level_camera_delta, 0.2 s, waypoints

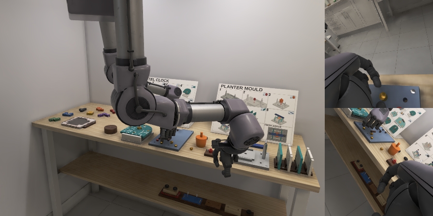R 211 426 692, -2 100 2, -6 -2 100, 20, tips 15 22 108, 23 71 110, 5 43 74, -11 40 66, -27 38 59. L 9 482 1057, -15 99 1, -17 -4 98, 13, tips 16 -26 108, 23 -66 109, 5 -43 75, -11 -40 66, -27 -38 60. Base. Camera 511, 1 28 96, 100 -2 0

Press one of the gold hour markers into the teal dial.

R500500500500500500499t500500500i500500500m500500500r500500500l500500500 L500508498t500500500i500500500m500500500r500500500l500500500 B500500500
